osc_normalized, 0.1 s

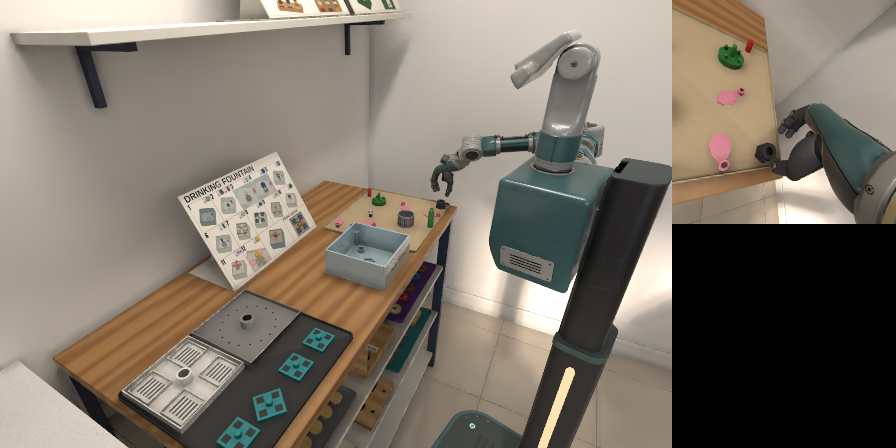R 499 -421 954, 0 -1 -100, 95 -32 0, 41, tips 15 19 124, 24 75 125, 6 75 125, -10 41 66, -21 39 59. Base. Camera -139 830 1565, 61 -63 -48, -73 -68 -3

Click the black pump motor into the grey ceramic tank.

[-0.003, 0.003, -0.005, 0.000, 0.000, 0.000, 0.08, 0.000, 0.000, 0.000, 0.000, 0.000, 0.000, 0.000, 0.000, 0.000, 0.000, 0.000, 0.000, 0.000, 0.000, 0.000, 0.000, 0.000, 0.000]
